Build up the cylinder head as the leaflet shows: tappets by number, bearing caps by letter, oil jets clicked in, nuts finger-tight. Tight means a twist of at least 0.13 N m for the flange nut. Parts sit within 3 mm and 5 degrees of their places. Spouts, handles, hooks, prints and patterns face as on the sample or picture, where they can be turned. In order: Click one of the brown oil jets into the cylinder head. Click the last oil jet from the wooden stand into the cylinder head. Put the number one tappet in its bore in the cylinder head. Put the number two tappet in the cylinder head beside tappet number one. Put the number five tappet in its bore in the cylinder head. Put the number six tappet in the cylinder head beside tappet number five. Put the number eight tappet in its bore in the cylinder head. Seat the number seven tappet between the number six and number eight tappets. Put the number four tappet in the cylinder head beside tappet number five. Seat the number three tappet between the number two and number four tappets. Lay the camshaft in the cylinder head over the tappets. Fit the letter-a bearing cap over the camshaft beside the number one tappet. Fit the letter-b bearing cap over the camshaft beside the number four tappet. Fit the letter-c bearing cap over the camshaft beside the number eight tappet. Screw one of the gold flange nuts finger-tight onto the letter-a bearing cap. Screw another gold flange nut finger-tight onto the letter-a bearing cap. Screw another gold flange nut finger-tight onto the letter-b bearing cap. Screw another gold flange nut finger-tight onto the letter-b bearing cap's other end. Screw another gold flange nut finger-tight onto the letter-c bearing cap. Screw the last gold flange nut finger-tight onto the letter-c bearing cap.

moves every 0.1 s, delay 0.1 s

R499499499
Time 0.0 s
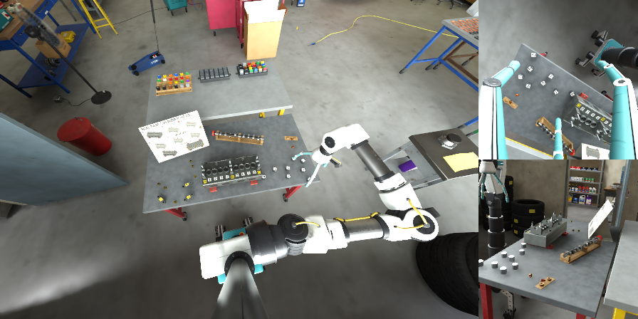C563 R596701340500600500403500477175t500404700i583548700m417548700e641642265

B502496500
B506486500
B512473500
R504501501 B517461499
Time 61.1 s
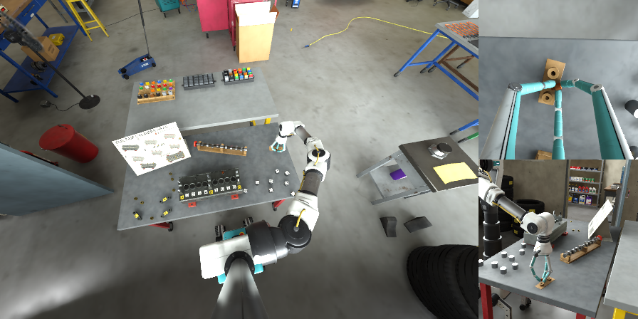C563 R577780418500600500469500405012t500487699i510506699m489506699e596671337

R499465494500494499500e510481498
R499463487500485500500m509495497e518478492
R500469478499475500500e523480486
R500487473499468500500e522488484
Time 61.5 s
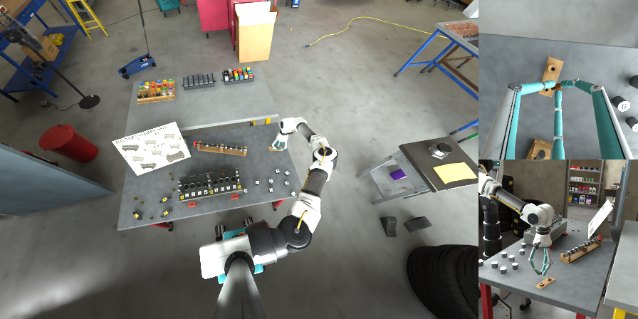C563 R578770416500600501478501402012t500487699i510506699m489506699e600665335

R500505471499466500500
R499521476499472500500
R499528482500480500500
R499527489500488500500
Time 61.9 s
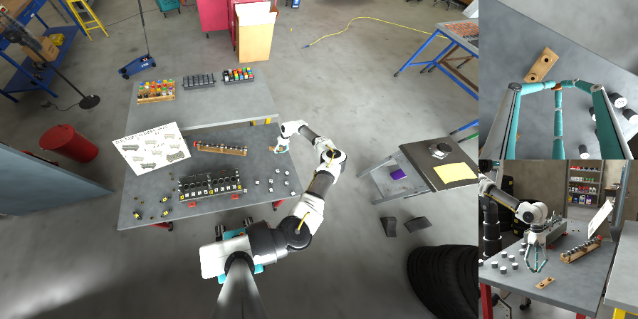C563 R578772408500600500513500401012t500487699i510506699m489506699e606662331

R499521494
R499512498
hold
R499500499
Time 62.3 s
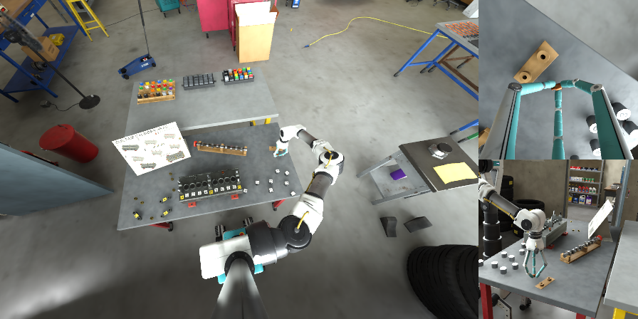C563 R578779406500600500521500402012t500487699i510506699m489506699e606666330

hold
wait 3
R499500498
R499502498i492493496m508494497
R499504499
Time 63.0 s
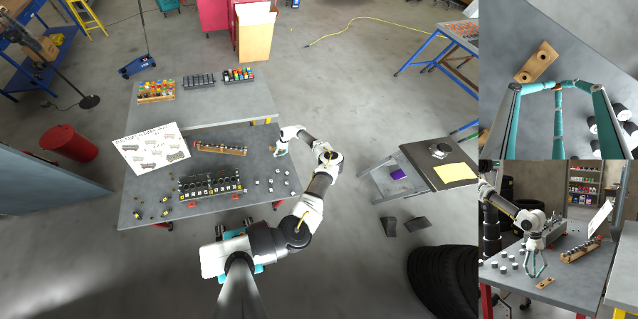C563 R578779406500600500520500402012t500487699i510506699m489506699e606666331

R499504499
hold
hold
hold
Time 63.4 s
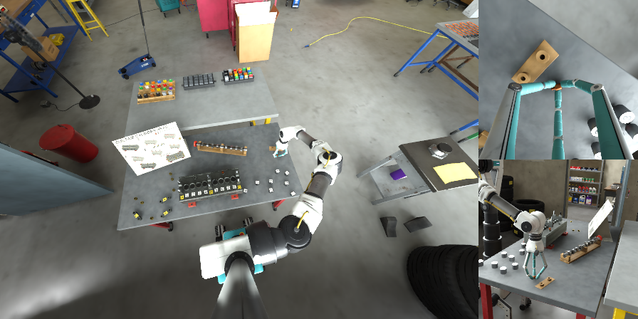C563 R577781406500600500521500402012t500486699i510505699m489506699e605667331

Rt500506498i494495497m506496498
Rt500502499i498498499m502499499
Rt500499500i501500500m499500500
R499497499t500499500i501501500m499501500
R499493499500501500500t500498500i502501500m498501500
R499489499500503500500t500498500i502501500m498501500
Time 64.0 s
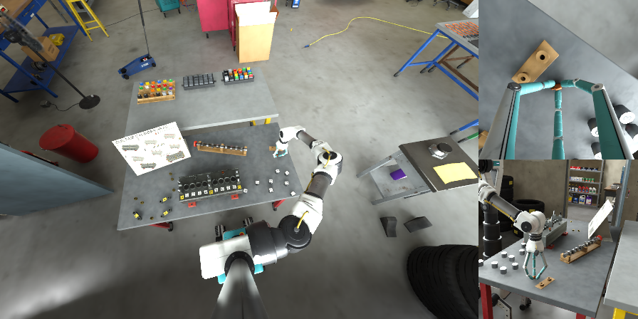C563 R578781406500600500520500402015t500485699i511506699m487507699e605667331

R499484498500510500500t500497500i503502500m497501500
R499482498500518500500i504502500m498502500
R499482498500530500500t500498500i503502500m498502500
R498484499500541500500
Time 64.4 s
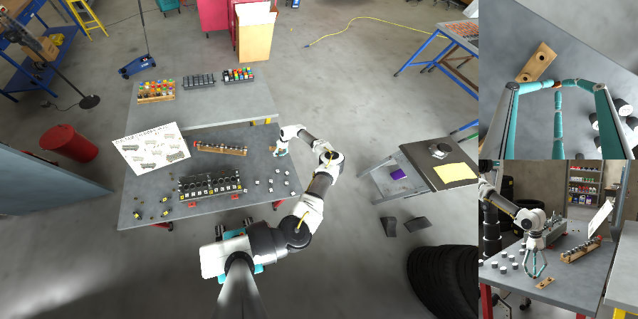C563 R577777406500600500511500401022t500482699i514508699m485508699e606665330

R498487499500550500500i501501500
R498489499500555500500
R498490499500558500500
R498491499500559500500e499496501
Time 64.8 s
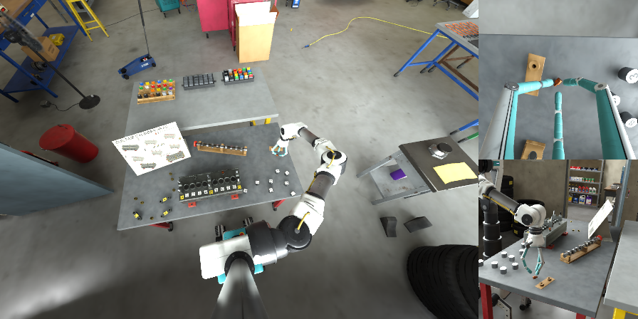C563 R577773406500600500461500408025t500481699i516510699m484510699e607663330

R498492499500560500500e498495502
R498492499500560500500
R498492499500560500500
R498492499500559500500
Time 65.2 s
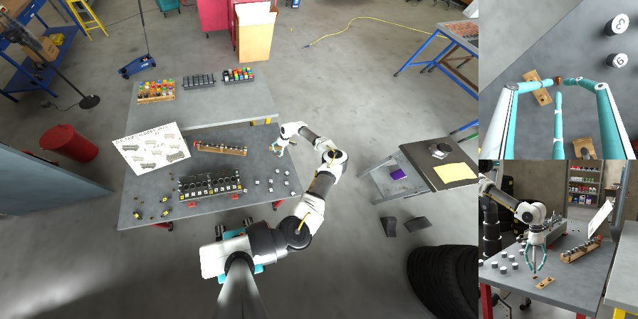C563 R577771406500600500412500453025t500481699i517510699m484510699e607661330

R499494499500557500500
R499496499500553500500
R498499499500544500500
R498502499500534500500
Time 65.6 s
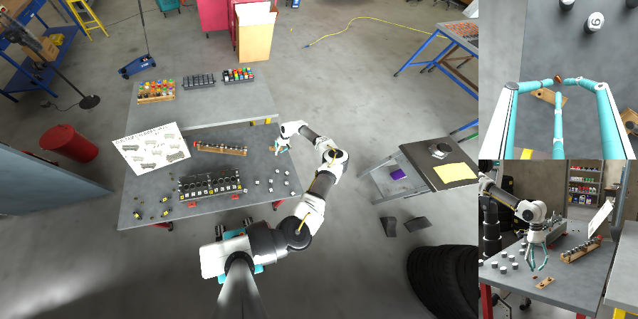C563 R577769407500600500401500516025t500481699i517510699m484510699e608660330

R498504499500522500500
R499505499500513500500
hold
R500501498
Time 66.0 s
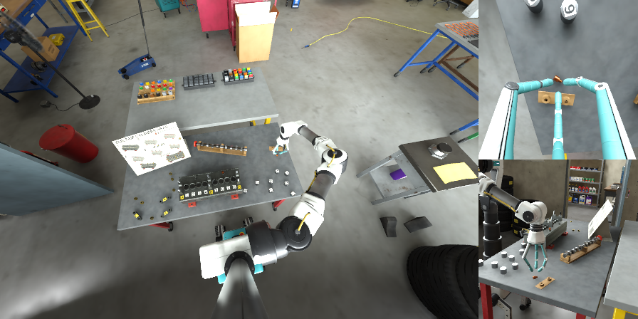C563 R576770407500600500411500546025t500481699i517510699m484510699e607661330

hold
hold
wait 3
R501501497t500498500i502501500m498501500
R504505496500501500500
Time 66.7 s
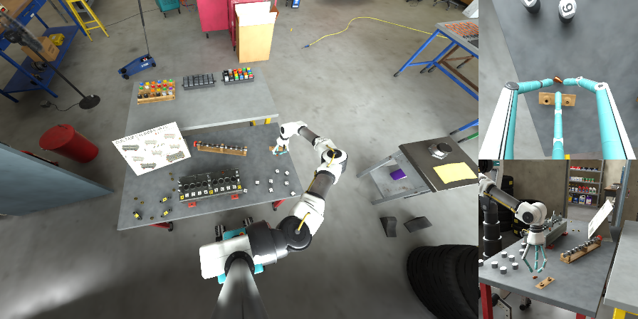C563 R576771407500600500412500548026t500481699i517510699m483510699e607661330

R507512494500502499500
R508517494
R506520494501502500500
R503520496e496510503
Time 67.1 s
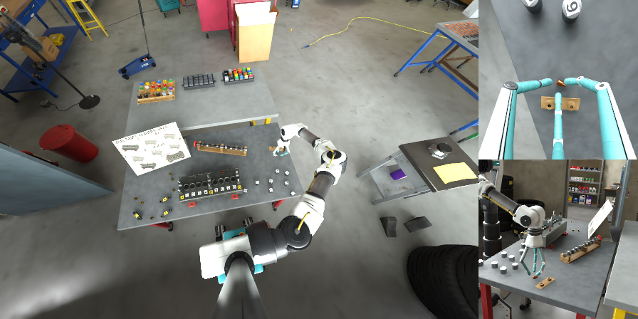C563 R579776405500600500413501549030t500479699i518511699m482511699e607663330

R501515497
R500509499
hold
hold
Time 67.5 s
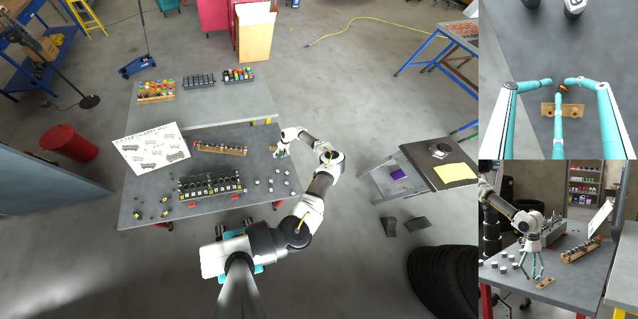C563 R579781405500600500413500550030t500479699i518511699m482511699e607664330

R499499498
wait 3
Rt500504500i496498500m504498500
hold
Rt500504500i496498500m504498500
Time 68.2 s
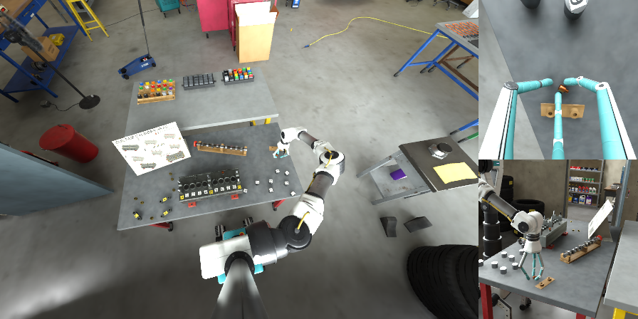C563 R579781405500600500413500550025t500481699i517510699m483510699e607665330

Rt500504500i496497500m504498500
Rt500504500i496497500m504498500
Rt500504500i496498500m504498500
Rt500504500i500501500m499500500
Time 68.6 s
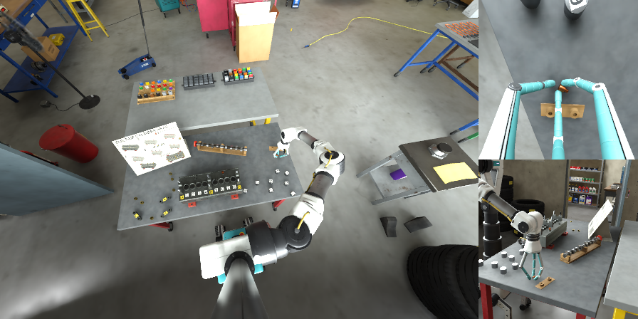C563 R579781405500600500413500550016t500486699i513507700m487507700e607665330

Rt500504501i500501500
Rt500504501
Rt500505500
Rt500506500
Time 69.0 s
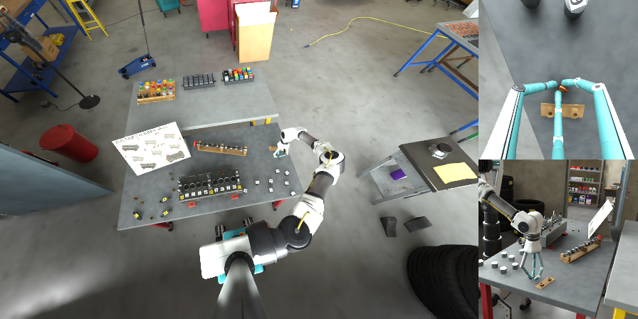C563 R579781405500600500413500550014t500491700i513507700m486508699e607665330

Rt500503499i496498499m504498499
Rt500506497i490494496m510495497
Rt500505497i489494496m510495497
Rt500505498
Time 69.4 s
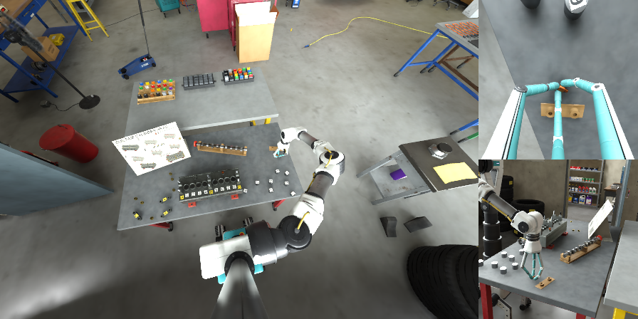C563 R579781405500600500413500550007t500497698i511506699m488506699e607665330

Rm509496497
R499496499
R499492498
R495484496500498500500
R488476492501495500500
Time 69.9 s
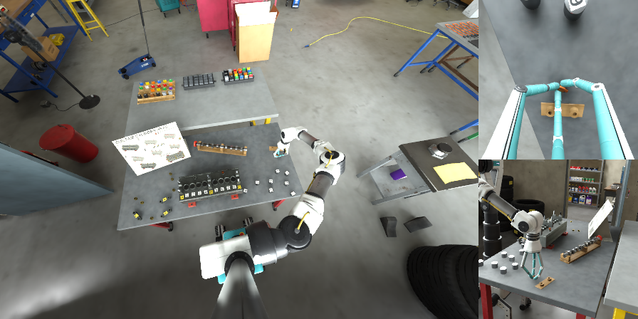C563 R579780405500600500413500550007t500497698i511505699m488506699e607664330

R478467486503491500500
R466462479504486500500
R455459473506481500500
R445460467507476500500
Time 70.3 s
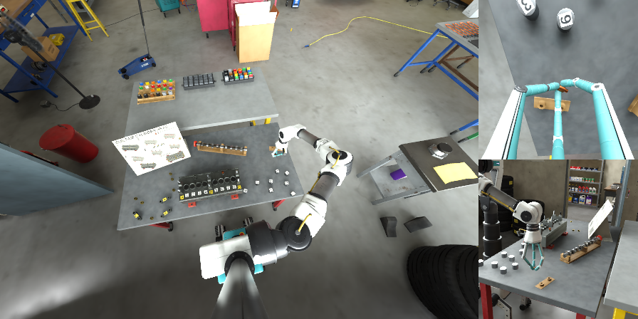C563 R572770400500600504408498540007t500497698i511505699m488506699e610659327

R440461464508474499500
R436462462508473499500i490497497e505482496
R436462461508472498500e499481500
R436462461508472497500
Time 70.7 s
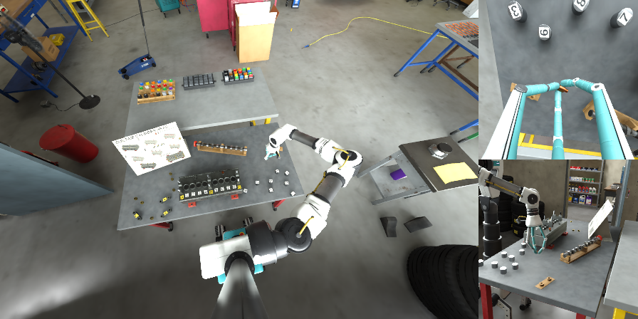C563 R552758390498599513401497511007t500497698i511506699m488506699e614653324

R436463461508472497500
R436463461509473496500
R436463462509473496500
R436463462509473495500e472478520
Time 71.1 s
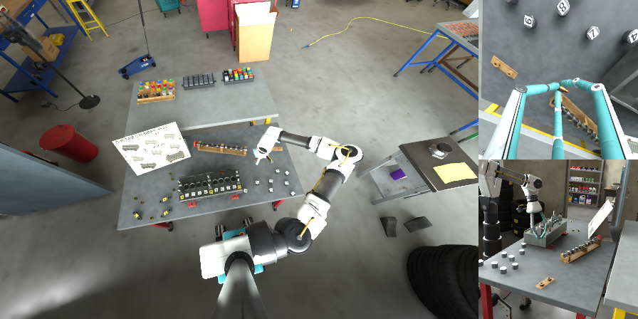C563 R531745378497597522402501479007t500497698i511506699m488506699e611647327

R436464462509473494500e466475523
R435465461509473493500e457473526
R435469460509473493500e451475526
R434474459510473492500e441475527
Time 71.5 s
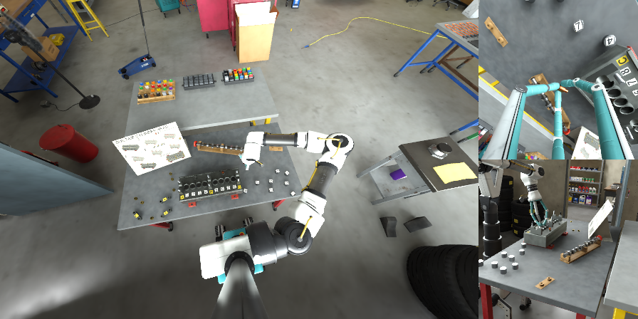C563 R510734367495595532414512451007t500497698i511506699m488506699e600639335

R433481459510472491500t500503499m510496496e430477527
R431487458511472490500e420480526
R430493458511472490500e411483521
R429496457512472489500e404485515
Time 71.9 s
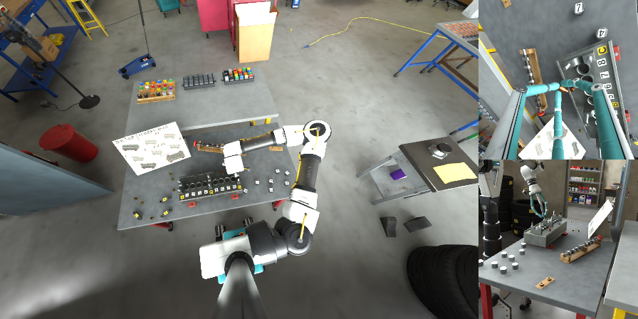C563 R488728354493591541435527429007t500497698i511506699m488506699e577630345

R429497457512472488500e399487506
R429498457512473487500e396489497
R430502458512474487500e397493488
R432509458512474487500e401499481
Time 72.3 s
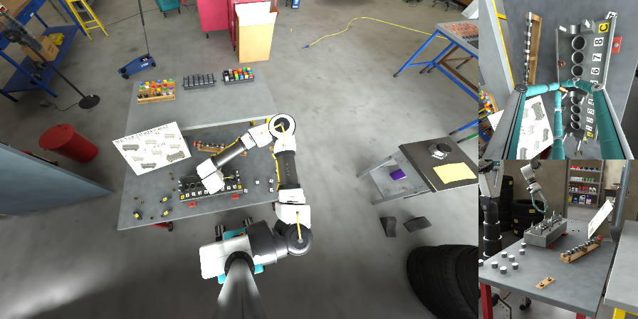C563 R466727341491586550465545418007t500497698i511506699m488506699e543625348

R435519460511476487500e405509475
R439530462511477487500e410520471
R446539466510480488500e420529470
R454546471508483490500e439547478
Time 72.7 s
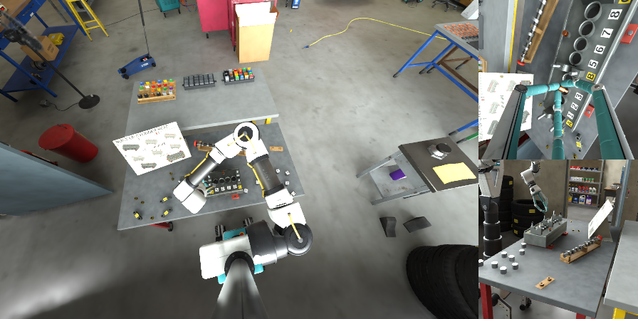C563 R445733330490580559496558419007t500497698i511506699m488506699e510627341

R465547478506487492500e458560486
R476543484504491494500e477562495
R486534491e490553498
R493523495e498537501
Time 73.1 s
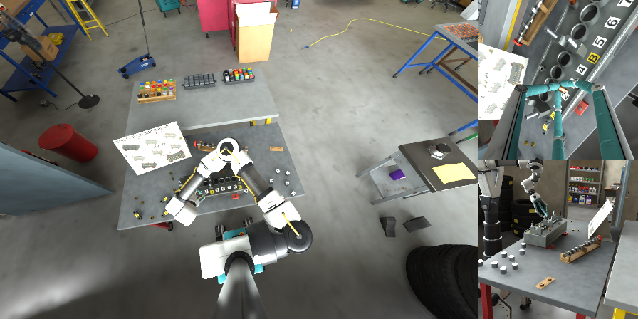C563 R434748323489577562513563424007t500497698i511506699m488506699e494644335

R498513497501499500500e502525502
Rm510497497e502512502
R500501499
hold
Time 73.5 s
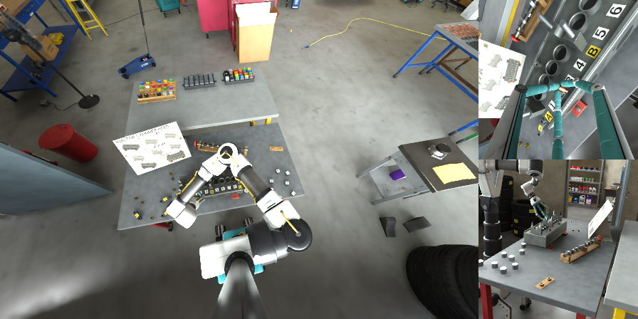C563 R433753323488577563514564425007t500497698i511506699m488506699e493654335

hold
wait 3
R501500500
hold
hold
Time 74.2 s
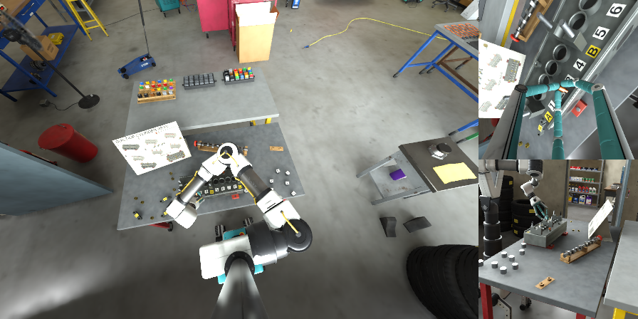C563 R433752323488577563514564425007t500497698i511506699m488506699e493653335

hold
hold
Rt500498499i494498498m507498498
hold
hold
